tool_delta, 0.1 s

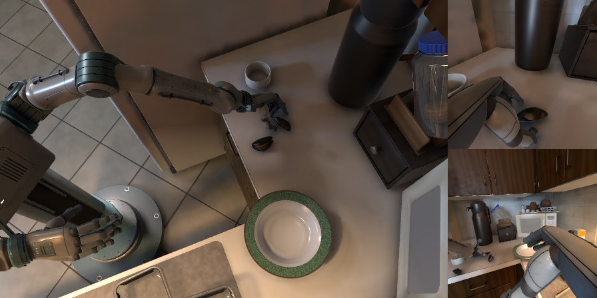R -335 704 170, 42 63 65, 91 -31 -29, 93, tips 15 -10 122, 21 103 119, 4 105 123, -13 105 119, -28 101 98. L 100 961 527, 51 77 -40, -61 0 -79, 30, tips 16 -12 122, 15 -79 123, 7 -37 86, -8 -32 78, -18 -32 70. Camera 1889, -7 91 41, 100 8 0

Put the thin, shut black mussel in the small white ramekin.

R500500500 L500500501500500500496t499499500i500505500m500500499r500500499l500500501
